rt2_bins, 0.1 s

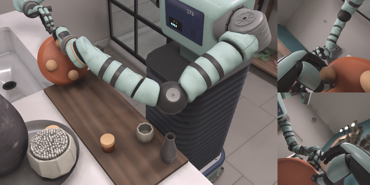R 481 -293 191, 1 82 -57, 2 57 82, 36, tips 13 15 104, 18 63 105, 4 64 105. L 482 -213 170, 0 -66 -75, 0 75 -66, 29, tips 13 -17 105, 18 -59 105, 3 -58 105. Base. Camera 771 604 696, -45 -58 -68, -79 61 0

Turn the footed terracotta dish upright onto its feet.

0 128 128 128 139 127 129 140 128 128 128 128 128 128 128 128 128 128 132 128 123 128 128 212 128 128 128 128 128 128 128 128 128 128 128 128
